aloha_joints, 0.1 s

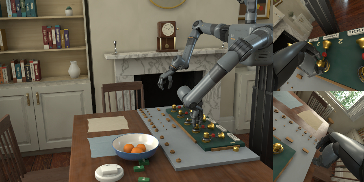R joints 77 91 -124 119 8 -26 102, 505 -322 181, -1 0 -100, 100 4 -1, 31, tips 17 23 123, 26 71 125, 6 71 124, -13 40 67. L joints 70 52 -117 67 -34 64 41, 466 208 90, 0 0 -100, 74 67 0, 32, tips 16 -22 124, 26 -71 125, 6 -71 124, -13 -41 60. Torso joints 763. Base. Camera 1012 1601 654, -14 -96 -24, -99 15 -3
[1.230, 0.900, -2.036, 1.174, -0.589, 1.116, 0.717, 0.33, 0.016, -0.022, 0.124, 0.026, -0.071, 0.125, 0.006, -0.071, 0.124, -0.013, -0.041, 0.060, 1.344, 1.589, -2.161, 2.072, 0.139, -0.461, 1.773, 0.32, 0.017, 0.023, 0.123, 0.026, 0.071, 0.125, 0.006, 0.071, 0.124, -0.013, 0.040, 0.067, 0.763, 0.000, 0.000, 0.000]

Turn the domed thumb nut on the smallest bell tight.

[1.158, 1.056, -1.977, 1.345, -0.475, 0.850, 0.972, 0.33, 0.016, -0.022, 0.124, 0.026, -0.071, 0.125, 0.006, -0.072, 0.124, -0.013, -0.040, 0.065, 1.344, 1.590, -2.161, 2.072, 0.138, -0.461, 1.773, 0.32, 0.017, 0.023, 0.123, 0.026, 0.071, 0.124, 0.006, 0.071, 0.124, -0.013, 0.040, 0.067, 0.763, 0.000, 0.000, 0.000]
